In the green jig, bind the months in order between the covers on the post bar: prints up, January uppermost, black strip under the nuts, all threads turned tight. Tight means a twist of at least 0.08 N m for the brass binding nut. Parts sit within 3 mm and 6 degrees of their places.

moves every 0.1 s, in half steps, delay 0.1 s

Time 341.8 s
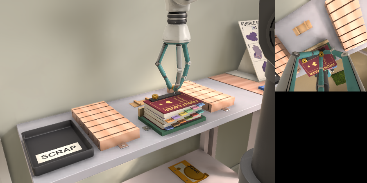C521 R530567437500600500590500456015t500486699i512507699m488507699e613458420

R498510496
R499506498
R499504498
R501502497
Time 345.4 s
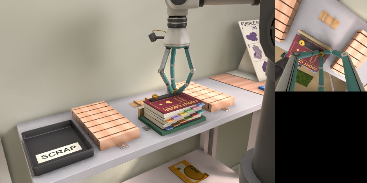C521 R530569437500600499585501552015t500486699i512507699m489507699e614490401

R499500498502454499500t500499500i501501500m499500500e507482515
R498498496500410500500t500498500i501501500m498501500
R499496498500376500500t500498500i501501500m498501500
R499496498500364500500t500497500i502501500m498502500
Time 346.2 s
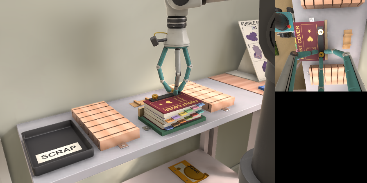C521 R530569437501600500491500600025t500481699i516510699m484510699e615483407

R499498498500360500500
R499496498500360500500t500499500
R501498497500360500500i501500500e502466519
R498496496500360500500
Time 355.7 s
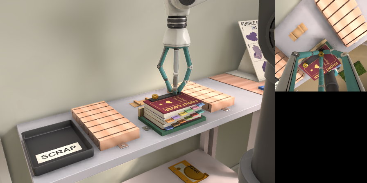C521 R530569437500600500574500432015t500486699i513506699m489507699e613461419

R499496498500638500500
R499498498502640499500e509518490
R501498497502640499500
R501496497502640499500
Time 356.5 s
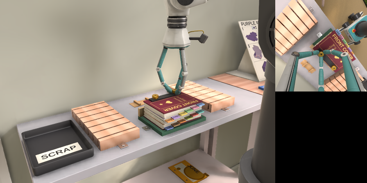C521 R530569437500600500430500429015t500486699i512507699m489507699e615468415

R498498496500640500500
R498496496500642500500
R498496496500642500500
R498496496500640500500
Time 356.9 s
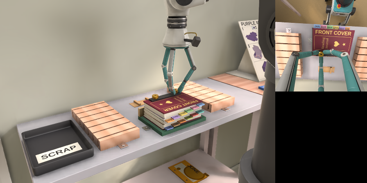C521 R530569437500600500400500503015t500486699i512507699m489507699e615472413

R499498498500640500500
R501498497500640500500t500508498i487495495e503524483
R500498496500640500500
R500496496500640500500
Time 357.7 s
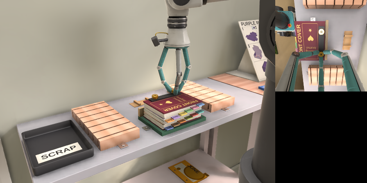C521 R530569437500600500507500600015t500486699i512507699m489507699e616482407

R498496496500640500500
R498498496500634500500
R499498498502598499500t500509497i485493494m514491494e497522484
R499496498501556497500t500506498i490495496m509494496
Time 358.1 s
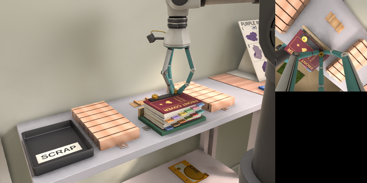C521 R530569437499600499576501565015t500486699i512507699m489507699e615488403

R499496498t500502500i497498499m503498499
R499496498500498500500t500499500i501500500m499500500
R499496498500454500500t500499500i501501500m499501500
R501498497500410500500t500498500i501501500m499501500
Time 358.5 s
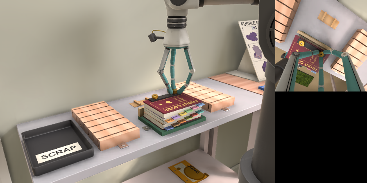C521 R530569437500600500584500554018t500485699i513508699m487507700e614489402

R499498498500378500500t500498500i502501500m498501500
R499498498500364500500t500496500i503502500m497502500
R500498496500362500500t500497500m496502500e507460525
R500496496500360500500i502501500
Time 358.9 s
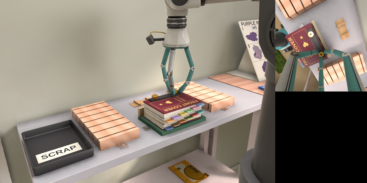C521 R530569437500600500531500595024t500481699i516510699m485509700e615486405

R501496497500360500500
R498498496498360501500
R499498498500360500500
R499498498500360500500
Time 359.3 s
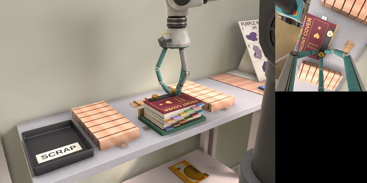C521 R530569437500600500453500588027t500480699i517510699m482510700e616480409

R501498497500360500500e502468519
R501498497500360500500
R499496498500360500500t500499500
R498496496500360500500
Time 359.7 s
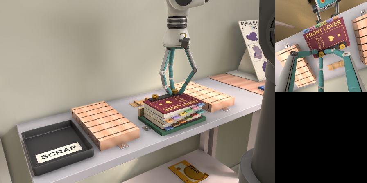C521 R530569437500600500404500527027t500480699i517510699m482510700e616475412

R498498496500360500500
R500498496500360500500e498472514
R499496498500360500500
R499496498500360500500
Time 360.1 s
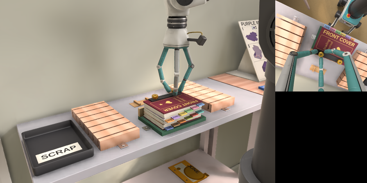C521 R530569437500600500414500449028t500479699i517510699m482510700e615471414

R499498498500360500500
R499498498500360500500
R500498496500360500500e497472512
R501496497500360500500
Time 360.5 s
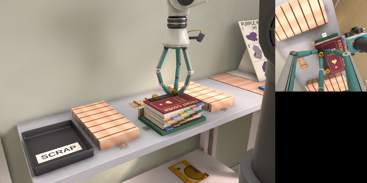C521 R530569437500600500478500402028t500479699i517510699m482510700e614467416

R499496498500360500500
R499498498500360500500
R498498496501360502500
R498498496501366502500t500502500i498498500m503499500
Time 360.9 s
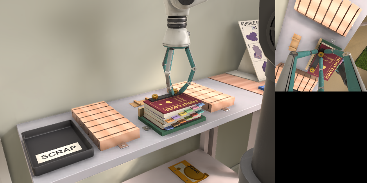C521 R530569437500600499556500417028t500479699i517510699m483510700e613462418

R500496496500404500500t500505500i496497500m504498500
R499496498500446500500m504498500
Rt500504500i496498500m504497500
Rt500505500i496498500m504497500
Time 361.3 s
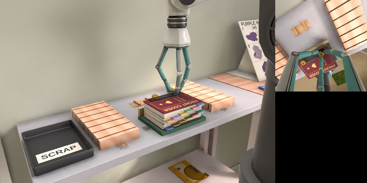C521 R530569437500600500590500456019t500484699i513508699m486508700e613460419

Rt500501500i496498500m501500500
Rt500504498i494496497m506497497
Rt500509496i488493494m513493494
Rt500514495i483490492m518490492
R498498496502524499500m517490493e504496500
R498498496502568499500
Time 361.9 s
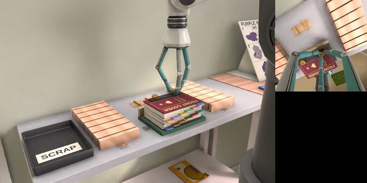C521 R530569437500600499590500457015t500486699i511507699m488507699e613460419

R498496496500606500500t500512496
R499496498500630500500
R501496497500638500500
R501498497500640500500
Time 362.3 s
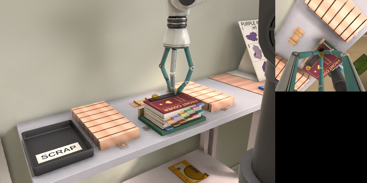C521 R530569437500600500559500419014t500486699i512506699m489507699e613462419

R499498498500640500500e509520490
R499498498500640500500
R499496498502640499500
R499496498502640499500
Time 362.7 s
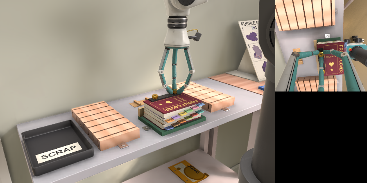C521 R530569437499600500482500402014t500486699i512506699m489507699e614466417

R501498497500640500500
R499498498500640500500i483492493m515489493e506520489
R499496498500640500500
R498496496500640500500
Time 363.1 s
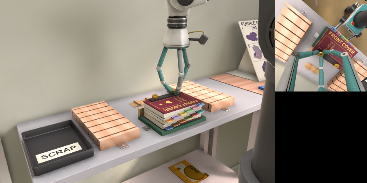C521 R530569437500600500417500445014t500486699i512506699m489507699e615470414

R501498497500640500500
R501498497500640500500
R501498497500642500500
R499496498500642500500e502522486
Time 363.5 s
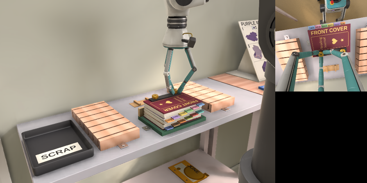C521 R530570437500600500402500522014t500486699i511507699m489507699e616474412

R498496496500640500500
R498498496500640500500
R498498496500640500500
R500496496500640500500
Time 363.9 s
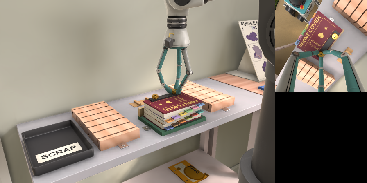C521 R530570437500600500449500586014t500486699i511507699m489507699e616479409

R500496496500640500500e502528479
R499496498500640500500
R499498498500640500500
R498498496500640500500
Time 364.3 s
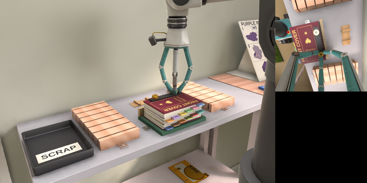C521 R530570437500600500527500596014t500486699i511507699m488507699e615484406

R500498496502618499500e498526481
R500496496502576499500
R498496496500536500500t500506498i491496497m508494497
Rt500499500i499500500m500500501
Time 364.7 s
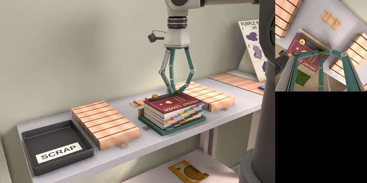C521 R530570437500600500582500557014t500486699i511507699m489507699e615489402

R499498498500478500500i501500500m499500500
R499498498500432500500t500498500i501501500m499500500
R499498498502392499500t500498500i501501499m498501499
R499498498500370500500t500497500i502501500m498502500
